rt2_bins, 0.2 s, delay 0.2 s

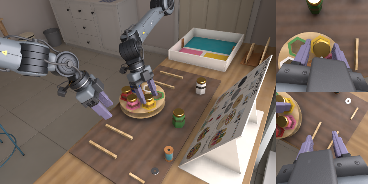R 225 -253 952, 33 26 -91, 62 -79 0, 50. L 262 -58 876, 39 -9 -91, -24 -97 0, 56. Base. Camera 631 -571 1402, -50 61 -62, 82 57 -10

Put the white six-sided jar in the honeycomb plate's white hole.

0 128 128 128 128 128 128 119 128 128 135 128 128 129 104 128 128 128
